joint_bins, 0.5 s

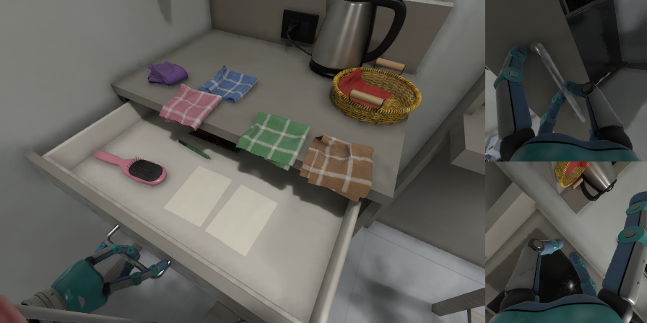R joints 4 34 -29 124 -10 -43 42, 484 -206 349, 93 25 -26, 25 7 97, 18, tips 0 -16 123, 96 0 109, 0 16 123, -96 0 108. L joints -46 0 -3 88 -33 20 48, 168 300 36, 87 -1 -50, -47 -34 -82, 0, tips 0 6 122, 75 0 121, 0 -1 119, -84 0 118. Torso joints 521. Base. Head 31 49. Camera 143 41 482, 56 34 -75, 52 -85 0

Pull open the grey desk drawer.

128 128 128 128 128 128 128 35 128 128 128 128 128 128 128 128 128 128 128 128 123 127 129 127 129 134 126 0 128 128 128 128 128 128 128 128 128 128 128 128 128 128 128 128 128 128
